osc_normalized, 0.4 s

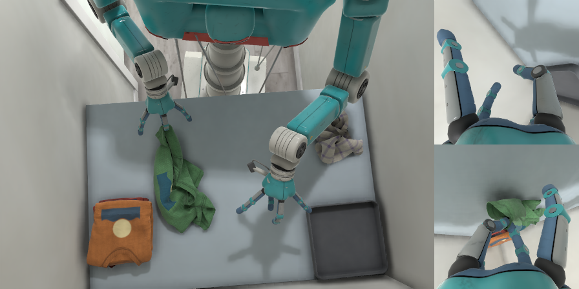R 316 -164 890, 57 10 -81, 73 38 56, 0, tips 0 -2 122, 75 0 122, 0 6 124, -75 0 122. L 547 158 987, 79 -2 -62, -62 -14 -78, 34, tips 0 24 123, 92 0 112, 0 -24 123, -96 0 109. Base. Camera 499 6 1932, -13 -1 -99, -7 100 0

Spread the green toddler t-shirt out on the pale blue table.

[0.000, 0.000, 0.000, 0.000, 0.000, 0.000, 0.76, 0.000, -0.294, 0.189, 0.107, 0.000, -0.063, 0.000, 0.345, 0.305, -0.107, 0.000, -0.062, 0.000, 0.000, 0.000, 0.000, 0.000, 0.000, 0.45, 0.000, 0.000, 0.000, 0.000, 0.000, 0.000, 0.000, 0.000, 0.000, 0.000, 0.000, 0.000, 0.000, 0.000, 0.000]
